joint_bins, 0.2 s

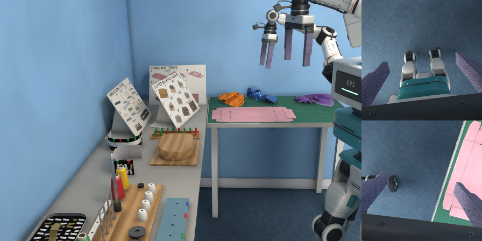R joints 45 124 -30 86 119 -104 -8, 231 -610 389, 14 4 -99, -19 -98 -7, 128. L joints 156 -8 -124 51 -16 107 -130, 371 -32 523, 0 0 -100, 0 -100 0, 128. Torso joints 376. Base. Camera 1087 1229 790, -19 -92 -34, -98 21 -4

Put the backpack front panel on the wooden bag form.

161 117 95 128 111 129 116 255 128 128 128 128 128 128 128 255 128 128 128 128
